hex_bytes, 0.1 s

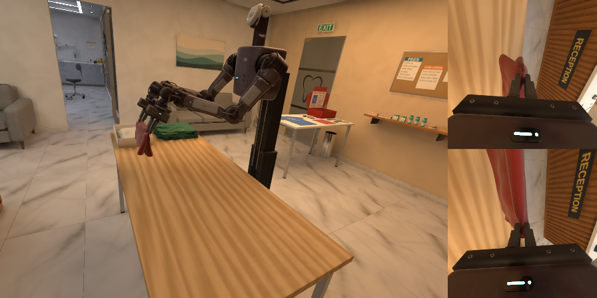R -446 350 1221, -39 89 -24, -77 -46 -45, 8. L -346 350 1050, -39 89 -23, -77 -46 -45, 8. Base. Camera 1423, 4 36 93, 99 -11 0

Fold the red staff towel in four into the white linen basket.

800800800800800800FF8800800800800800800FF8800800800
